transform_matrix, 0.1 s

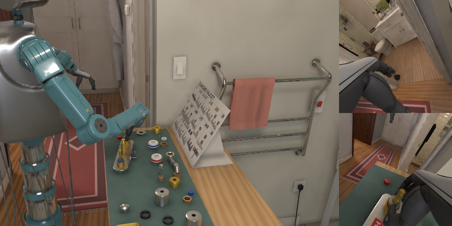R 398 -122 54, -25 16 -95, 54 84 0, 12, tips 17 26 106, 18 63 108, 6 44 68. L 371 335 162, 0 0 -100, -98 -20 0, 96, tips 15 12 123, 21 -106 124, 4 -106 125. Base. Camera -210 -1383 780, 52 76 -39, 83 -55 2
right matrix: -0.805 0.536 -0.254 0.398 0.510 0.844 0.163 -0.122 0.301 0.002 -0.954 0.054; gripper: 0.012; thumb: 0.017 0.026 0.106; index: 0.018 0.063 0.108; middle: 0.006 0.044 0.068
left matrix: 0.197 -0.980 0.002 0.371 -0.980 -0.197 0.001 0.335 -0.001 -0.002 -1.000 0.162; gripper: 0.096; thumb: 0.015 0.012 0.123; index: 0.021 -0.106 0.124; middle: 0.004 -0.106 0.125
base: 0.000 0.000 0.000

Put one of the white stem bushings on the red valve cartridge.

right matrix: -0.805 0.536 -0.253 0.397 0.511 0.844 0.163 -0.122 0.301 0.002 -0.954 0.055; gripper: 0.013; thumb: 0.017 0.025 0.106; index: 0.018 0.064 0.108
